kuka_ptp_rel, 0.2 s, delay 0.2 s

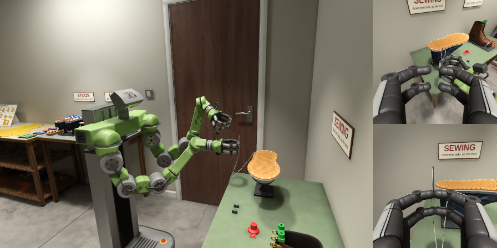R joints -44 20 50 64 -31 -66 140, 672 153 1003, 100 9 0, 9 -100 0, 0, tips 18 -8 130, 18 5 130, -18 6 130, -18 -6 130. L joints 27 25 81 58 104 -139 127, 580 248 1090, 77 -43 -47, -50 -86 -3, 12, tips 18 14 131, 18 -14 130, -18 -15 131, -18 15 131. Torso joints 411. Base. Camera 890 -1037 1444, -40 89 -24, 92 40 -5

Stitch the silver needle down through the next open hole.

R: PTP_REL {A1 -0.06, A2 -0.06, A3 0.05, A4 0.09, A5 -0.03, A6 -0.06, A7 -0.01}
L: PTP_REL {A1 -3.03, A2 1.25, A3 -7.31, A4 -2.14, A5 3.11, A6 10.26, A7 -13.07}
L: GRIP(11.8)
